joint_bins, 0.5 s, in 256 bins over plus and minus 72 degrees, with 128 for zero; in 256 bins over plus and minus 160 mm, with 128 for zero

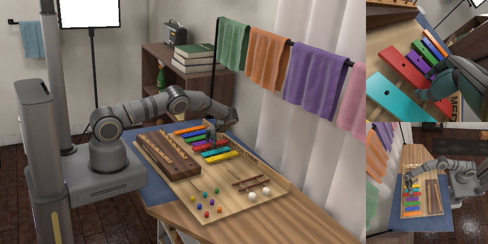R joints 9 70 16 53 25 62 -105, 585 100 43, 0 0 -100, 0 100 0, 15, tips 13 19 104, 12 58 105, 6 36 58. Torso joints 580. Base. Camera -250 -1035 838, 46 77 -44, 87 -49 4

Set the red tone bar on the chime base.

126 93 130 169 136 117 131 2 128 128 128 128 128 128 128 128 128 128 128 128 128
